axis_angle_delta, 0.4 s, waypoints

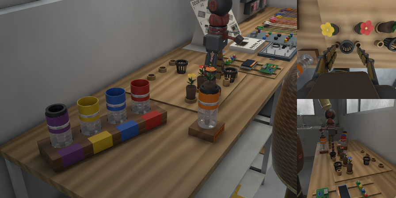R 458 80 103, 0 0 -100, 37 -93 0, 76. Base. Camera -304 927 614, 72 -51 -47, -59 -81 -3

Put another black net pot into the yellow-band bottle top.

position: 0.1 -0.2 -3.1; rotation: 0.95 -0.29 0.08 0.1
base: 0.0 0.0 0.0
